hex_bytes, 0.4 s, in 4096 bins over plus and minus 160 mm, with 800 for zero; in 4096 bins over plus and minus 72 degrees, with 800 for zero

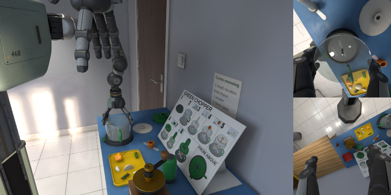R -104 56 395, 0 100 0, 10 0 100, 126, tips 0 -75 145, 23 74 147, 0 74 147, -23 74 147. L -159 472 893, 0 100 0, 99 0 -16, 126, tips 0 77 144, 23 -67 146, 0 -73 146, -23 -68 146. Base. Camera 1436, 0 35 94, 100 1 0

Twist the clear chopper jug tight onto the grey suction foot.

8008008008008008000008008008008008008008008008008008008008027FD7F380080080000080097C79D8007047DC80073A7C98007037D3800800800
